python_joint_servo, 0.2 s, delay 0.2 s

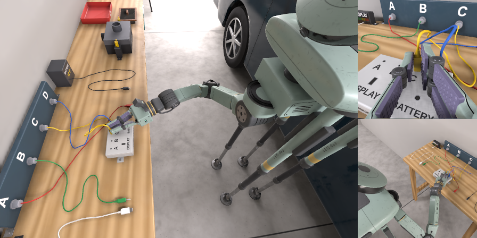R joints 84 59 -79 134 -138 43 27, 775 -26 943, 92 36 -17, 37 -93 1, 11. Torso joints 584. Base. Camera 602 373 1532, -12 -57 -81, -99 14 4
arm.servo_j([1.474, 1.034, -1.382, 2.343, -2.401, 0.756, 0.471])
arm.gripper.move(0.011)
torso.move(0.584)
base.move(0.000, 0.000, 0.000)

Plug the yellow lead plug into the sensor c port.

arm.servo_j([1.471, 1.042, -1.397, 2.331, -2.383, 0.775, 0.467])
arm.gripper.move(0.000)
